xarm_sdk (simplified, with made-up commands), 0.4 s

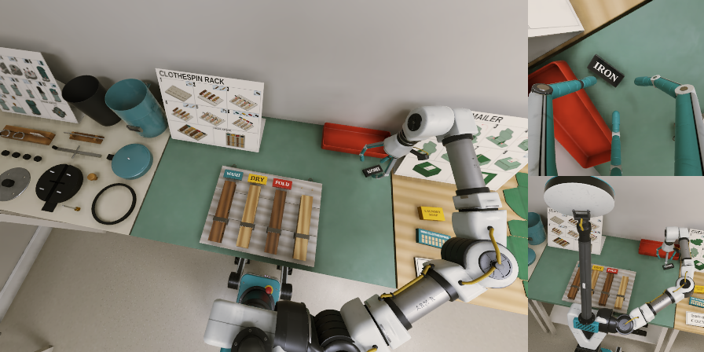R 686 -372 895, 0 0 -100, -57 82 0, 75, tips 0 -45 200, 37 22 199, -39 22 200. Base. Camera 281 2 1635, 35 7 -93, 18 -98 -1
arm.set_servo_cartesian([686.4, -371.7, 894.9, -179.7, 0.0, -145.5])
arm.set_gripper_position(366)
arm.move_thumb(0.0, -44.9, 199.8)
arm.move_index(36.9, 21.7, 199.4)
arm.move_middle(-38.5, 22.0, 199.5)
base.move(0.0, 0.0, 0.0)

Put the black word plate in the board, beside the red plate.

arm.set_servo_cartesian([692.2, -379.8, 895.6, -180.0, 0.0, -139.0])
arm.set_gripper_position(189)
arm.move_thumb(0.0, -25.6, 195.8)
arm.move_index(14.4, 8.5, 194.4)
arm.move_middle(-15.6, 9.1, 194.5)
base.move(0.1, 0.1, 0.0)
